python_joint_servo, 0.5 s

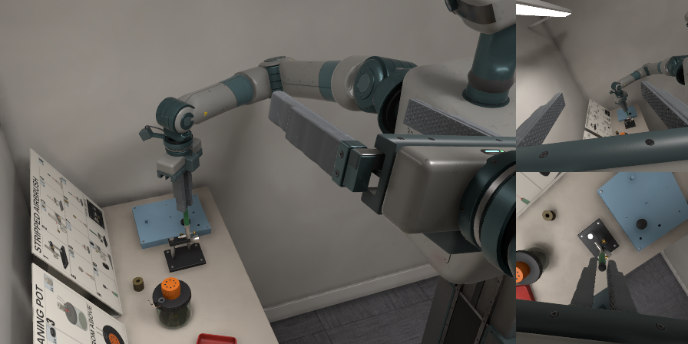R joints 17 69 -22 115 -110 96 76, 456 -489 190, 0 -1 -100, -71 -71 0, 18. L joints 102 71 -50 107 -23 65 -42, 419 239 842, 7 -98 -16, -97 -3 -24, 128. Torso joints 843. Base. Camera 629 604 1078, -26 -77 -59, -95 32 0
right.servo_j([0.303, 1.198, -0.378, 2.006, -1.925, 1.673, 1.328])
right.gripper.move(0.018)
left.servo_j([1.774, 1.242, -0.870, 1.861, -0.408, 1.141, -0.731])
left.gripper.move(0.128)
torso.move(0.843)
base.move(0.000, 0.000, 0.000)

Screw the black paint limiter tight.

right.servo_j([0.379, 1.260, -0.509, 2.007, -1.887, 1.588, 0.114])
